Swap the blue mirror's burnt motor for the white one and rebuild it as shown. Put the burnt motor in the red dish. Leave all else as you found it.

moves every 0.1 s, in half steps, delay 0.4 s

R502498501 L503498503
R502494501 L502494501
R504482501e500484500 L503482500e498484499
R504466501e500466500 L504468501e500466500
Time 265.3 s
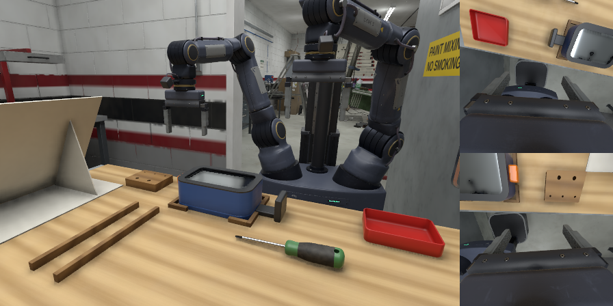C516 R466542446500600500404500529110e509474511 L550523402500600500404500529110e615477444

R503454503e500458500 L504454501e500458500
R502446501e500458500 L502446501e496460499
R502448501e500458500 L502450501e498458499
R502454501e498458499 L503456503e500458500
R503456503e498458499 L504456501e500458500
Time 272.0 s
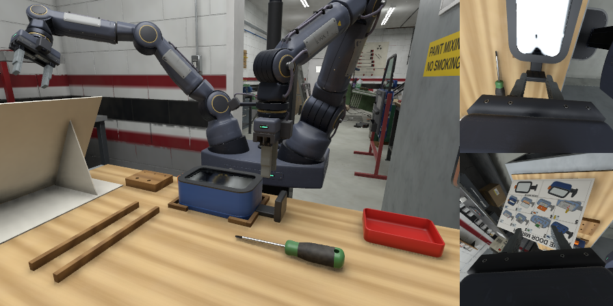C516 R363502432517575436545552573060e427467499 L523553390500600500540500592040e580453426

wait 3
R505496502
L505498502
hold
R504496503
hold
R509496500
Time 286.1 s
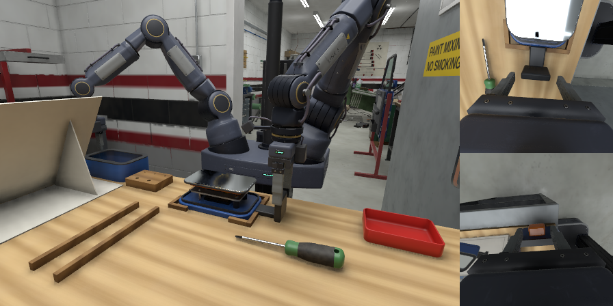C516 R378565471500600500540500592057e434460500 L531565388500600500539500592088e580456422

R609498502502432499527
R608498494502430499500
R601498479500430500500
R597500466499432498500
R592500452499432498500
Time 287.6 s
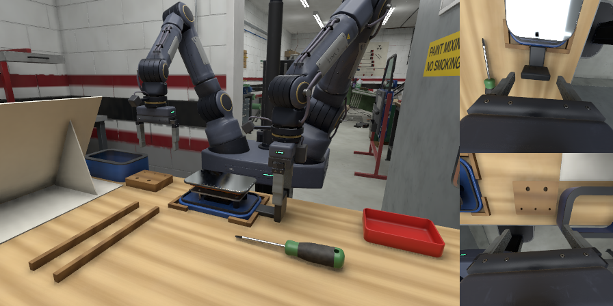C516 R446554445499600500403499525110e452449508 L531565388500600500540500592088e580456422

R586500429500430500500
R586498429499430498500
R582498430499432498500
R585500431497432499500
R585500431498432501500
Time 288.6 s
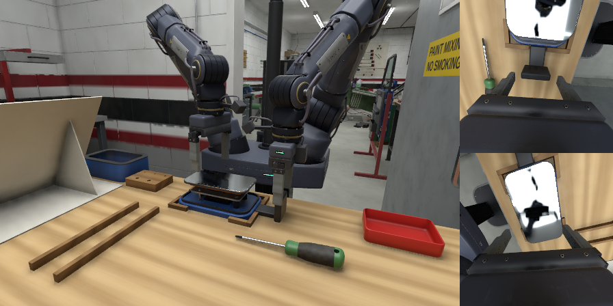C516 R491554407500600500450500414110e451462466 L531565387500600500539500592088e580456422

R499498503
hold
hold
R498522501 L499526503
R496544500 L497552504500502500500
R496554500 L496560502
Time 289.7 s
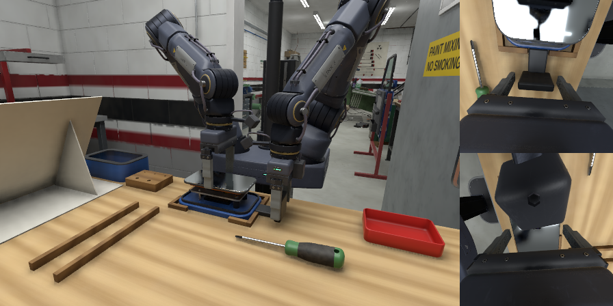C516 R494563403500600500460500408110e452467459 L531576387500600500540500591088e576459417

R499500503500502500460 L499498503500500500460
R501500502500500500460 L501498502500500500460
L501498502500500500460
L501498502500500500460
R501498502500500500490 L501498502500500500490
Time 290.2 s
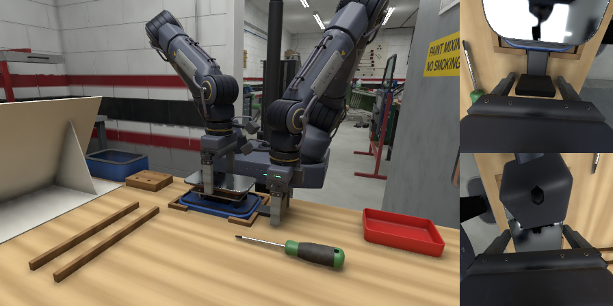C516 R494565404500600500460500408110e452468457 L531578388500600500540500592085e575460415

R501498502500500500490 L501498502500500500490
R501498502500500500490 L501498502500500500490
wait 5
R501492502 L499500503
R499486503 L499502503
R499482503
R499486503e495502503
R500490500
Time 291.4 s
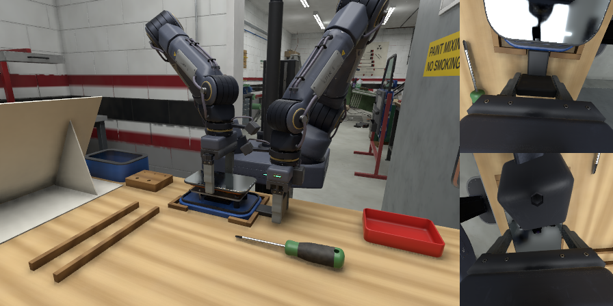C516 R494566403500600500460500408101e452468457 L531578388500600500540500592064e575460415

hold
hold
hold
R491470513500506500500
R476446525500514500500
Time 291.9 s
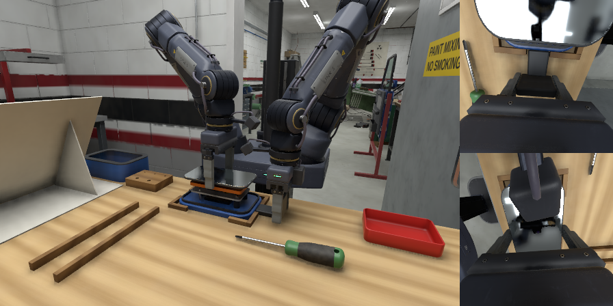C516 R494563403500600500460500408101e452467458 L531578388500600500540500592064e575461415

R455456541498524501500
R440486555500532500500
R432498563500536500500
R432498563500536500500
R434498562502536499500
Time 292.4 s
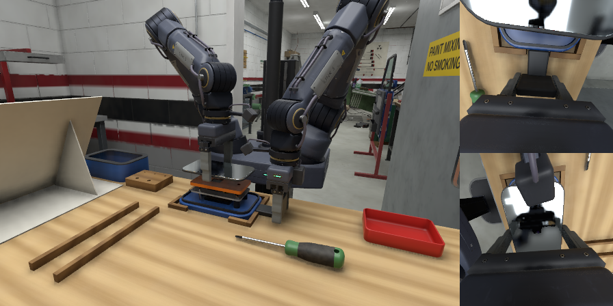C516 R492557406500600500455500410101e451464463 L531578388500600500540500592064e575461415

R434498562502536499500
R436498561501536502500
R432498563501538502500
R434498562500536500500
R433498560500536500500 L499502503500500500500
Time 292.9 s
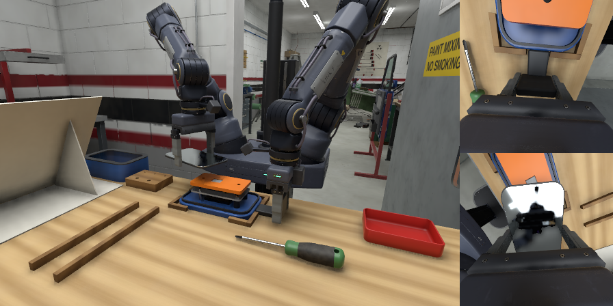C516 R475555421500600500429500429101e446456482 L531578388500600500540500592064e575461415

R434498562500536500500
R434498562500536500500
R432498563500538500500
R431498561501536502500
R433498556501536502500
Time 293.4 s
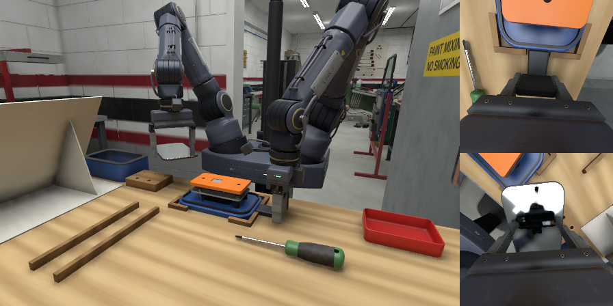C516 R457555437500600500409500458101e448451501 L531578388500600500540500592064e575461415

R432498552500536500500
R426498548500536500500
R420498542501536502500
R420498531501536502500
R417498526500536500500
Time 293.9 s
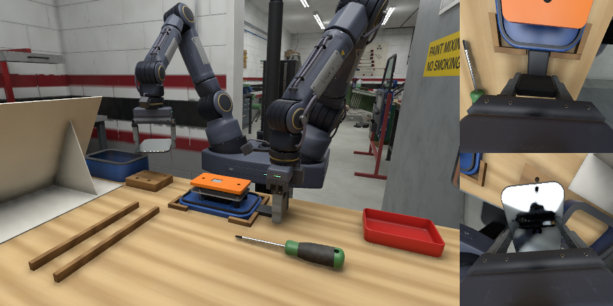C516 R438555453500600500400500491101e453449514 L531578388500600500540500592064e575461415

R418502523500536500500
R426512522500534500500
R453534513501520502500
R483550506501506502500
R499544503
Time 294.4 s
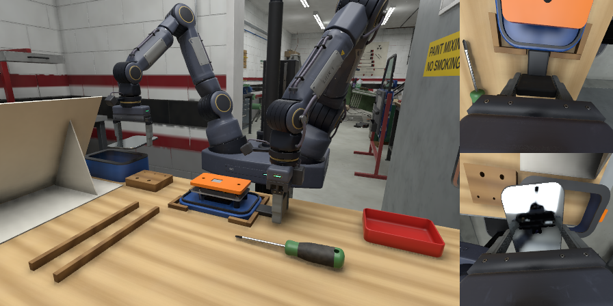C516 R417555463500600500403500525101e452449514 L531578388500600500540500592064e575461415

R501528502
R503512501
R503502501
hold
hold
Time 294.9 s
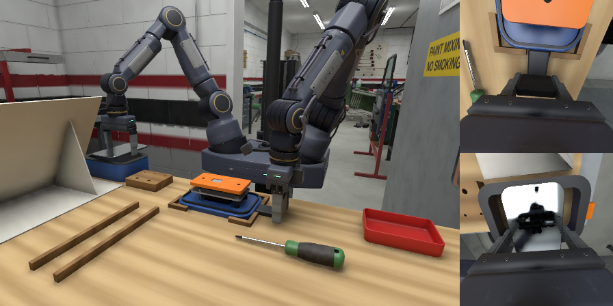C516 R406565466500600500408500540101e444453509 L531578388500600500540500592064e575461415

R501498502500500500510
hold
hold
hold
hold
R503500501
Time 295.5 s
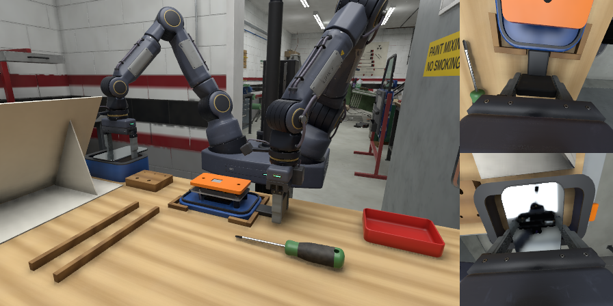C516 R406566466500600500408500540101e444453508 L531578388500600500540500592064e575461415

R504478500
R508438498
R524428491500492500486
R548454480500478500500
R568480470500466500500
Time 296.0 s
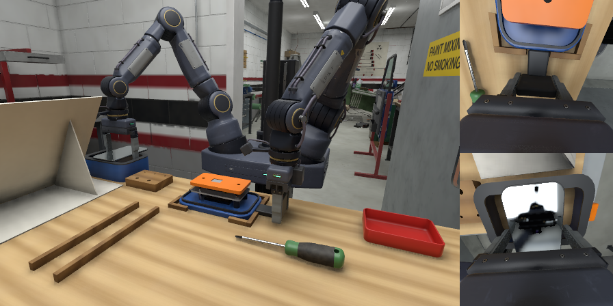C516 R406566466500600500408500540110e444453508 L531578388500600500540500592064e575461415

R579494465500462500500
R582498463500462500500
R585498464499462498500
R583498465499464498500
R582500463500462500500
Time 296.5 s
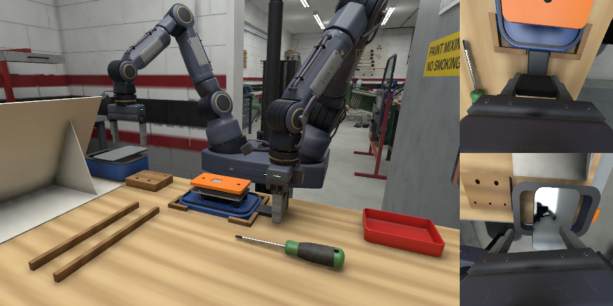C516 R417554461499600500403499522096e452449514 L531578388500600500540500592064e574461415

R581500462500462500500
R582500459499462498500
R577498457499462498500
R575498453500462500500e478512457
R572498446500462500500
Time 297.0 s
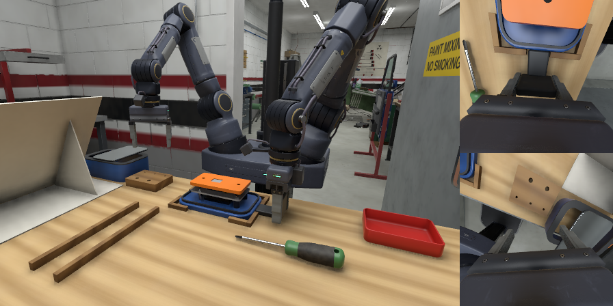C516 R440554450499600500401499487096e453449513 L531578388500600500540500592064e574461415

R568500442499462498500
R567500440499462498500
R568500437500462500500
R566498438500462500500
R565498436499462498500
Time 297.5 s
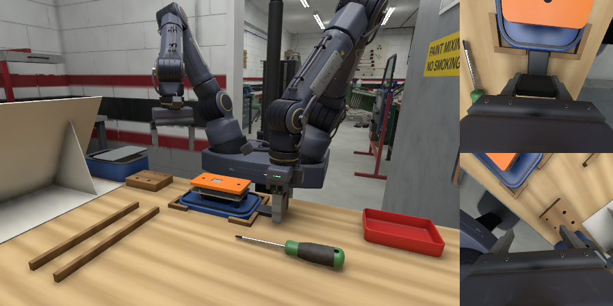C516 R460554437499600500412500453096e448451503 L531578388500600500540500592064e575461415

R563498437499464498500
R563500437498462501500
R562500440498462501500
R562498440500464500500
R548498453499472498500
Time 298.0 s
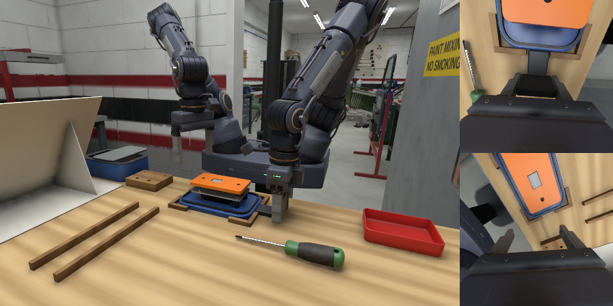C516 R478554420500600501434501425096e446456483 L531578388500600500540500592064e575461415

R525500477
hold
R499498503498500501500
hold
hold
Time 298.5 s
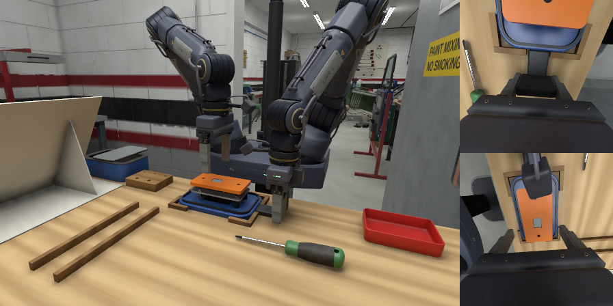C516 R493554405500600501460501408096e451463464 L531578388500600500540500592064e574461415

hold
R497522499
R496546500
R496554500
R498548501
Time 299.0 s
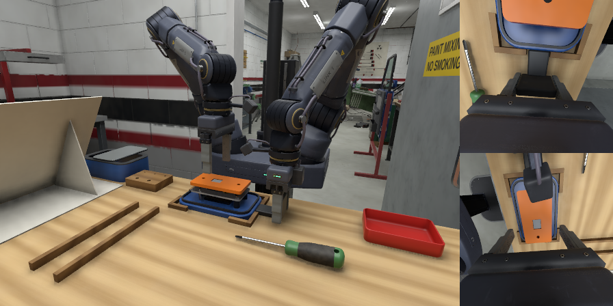C516 R493554405500600500460500408096e451464463 L531578388500600500540500592064e575461415

R501528502499500498500
hold
hold
R501498502500500500460
R501500502500500500460
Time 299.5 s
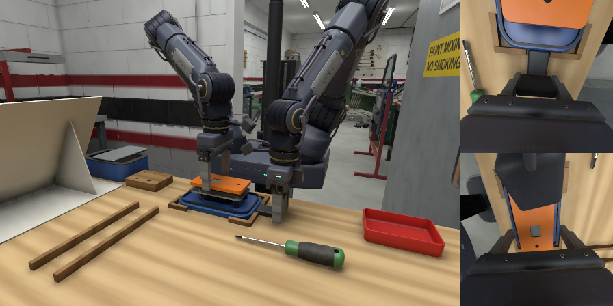C516 R492565404500600500460500408096e451467459 L531578388500600500540500592064e575461415

R501500502500500500460
hold
R499498503500500500460
R498498501500500500460
R498498501500500500490
R498498501500500500490
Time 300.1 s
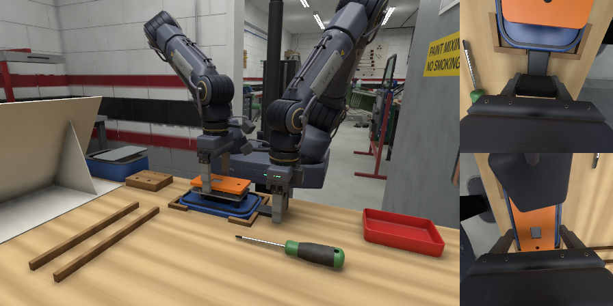C516 R492566404500600500460500408089e451468458 L531578388500600500540500592064e575461415

R498498501500500500490
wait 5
R501492502
R501486502
R501484502
R498486501
R498490501
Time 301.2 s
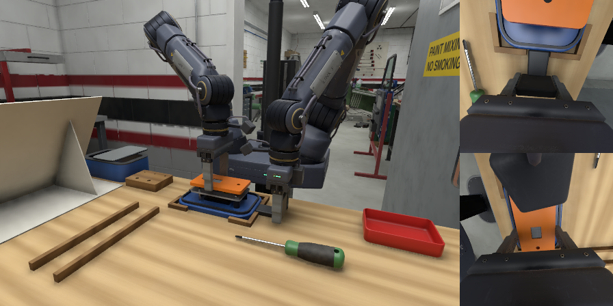C516 R492566404501600500460501408075e451468458 L531578388500600500539500592064e574461415

R501494502
hold
hold
R483474492
R464454479
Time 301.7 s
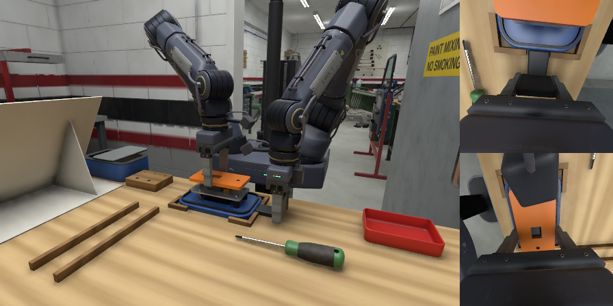C516 R492563404501600500460501408075e451467460 L531578388500600500540500592064e574461415

R439462465e475508507
R420486452e471524494
R411500447e472530487
R408500446e475530485
R408498446e478532482
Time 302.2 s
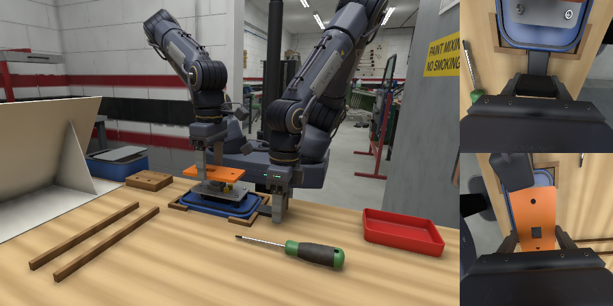C516 R487556401501600500460500408075e450466462 L531578388500600500540500592064e574461415

R412498449e481536478
R411498447
R411498447
R414500448499500503500
R418506452
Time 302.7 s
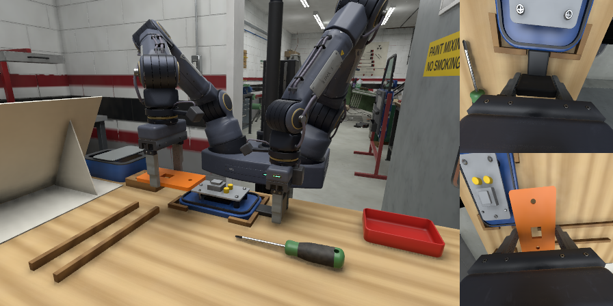C516 R462556386501600501460501408075e442473459 L531578388500600500540500592064e574461415

R442534466
R469562481
R488574493
R497568499
R503550501
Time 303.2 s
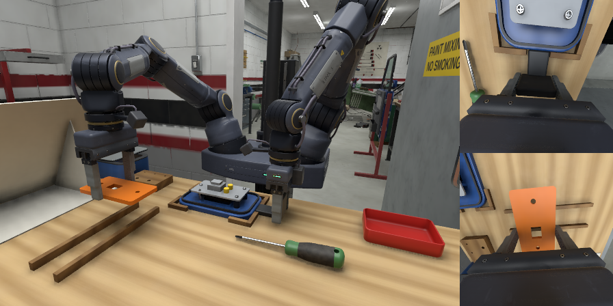C516 R439557372500600501460501408075e440485450 L531578388500600500540500592064e575461415

R501528502
R502512504
hold
hold
hold
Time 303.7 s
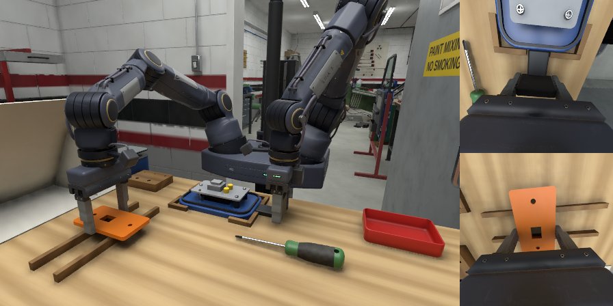C516 R437574370500600500460500408075e438494446 L531578388500600500540500592064e575460415

R501500502500500500512 L501502502500500500524
hold
hold
hold
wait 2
R501472502 L501474502
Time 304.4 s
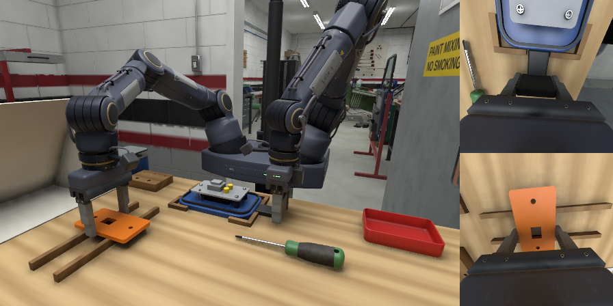C516 R437575370500600500460500408075e438495446 L531578388500600500540500592071e574460415

R501428502 L501434502
R509404505498502501460 L505410502500498500464
R523410511498508501460e509462515 L513414505500494500500
R548438522500516500460 L528432502501486502500
R576474535502524499500 L547454502500474500500
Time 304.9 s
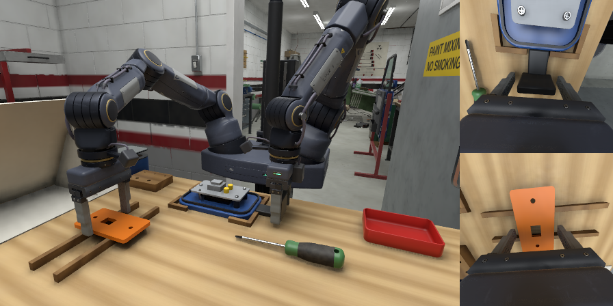C516 R437571370500600500460501408087e438494446 L531575387501600500540500592088e575460416

R597494543502530499460 L561468502500466500500
R604498546500532500460 L565472502500464500500
R602498547500532500468 L565472502500466500500
R602500547500532500500 L563472503500466500500
R599498546500532500500 L563474503500464500500
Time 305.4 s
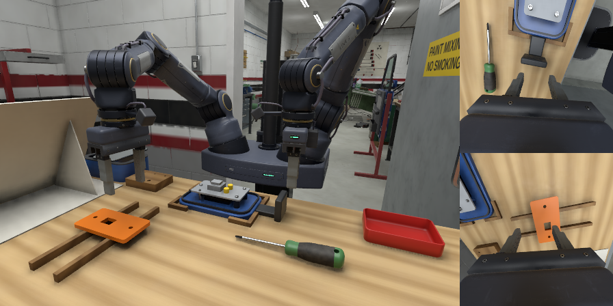C516 R449555376500600500448500415058e441482451 L538557388500600500526500596052e586453428

R599498546499532498500 L563472501500464500500
R604498546499534498500 L565472502500464500500
R600498543502532499500 L563472503500466500500
R585508540502528499500e532488494 L550478503502474499500
R560522529500520500500 L523490502501488497500
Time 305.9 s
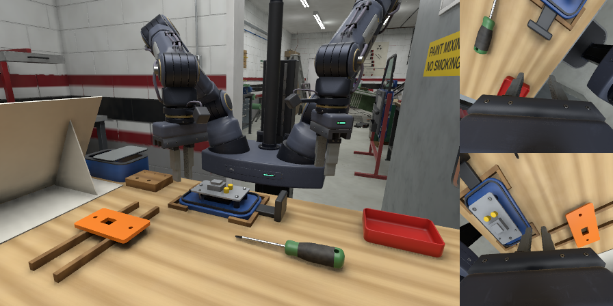C516 R477555388499600500425499434019e449471456 L556549388499600500493500600052e596449440

R533526518499512498500
R512512507
R502502504
hold
L499498503
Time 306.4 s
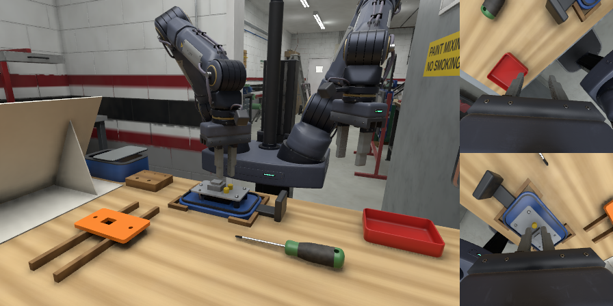C516 R499558397499600500411499454019e459465456 L568544388500600500471500596052e601448449

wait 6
L499498503
L497498504
hold
hold
hold
R498520501
